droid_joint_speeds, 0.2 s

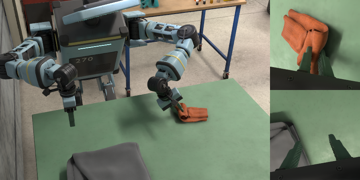R joints 133 33 -89 83 95 -95 -36, 598 -194 164, 9 -1 -100, -99 6 -9, 61. L joints 136 37 -121 100 79 -95 56, 538 325 30, 5 55 -83, -7 -83 -56, 15. Torso joints 350. Base. Camera 1702 -267 1091, -77 24 -59, 30 95 0

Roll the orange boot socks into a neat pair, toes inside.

[0.00, 0.00, 0.00, 0.00, 0.00, 0.00, 0.00, 0.45, 0.00, -0.01, -0.01, 0.01, -0.02, -0.01, 0.02, 0.92, 0.000, 0.000, 0.000, 0.00]
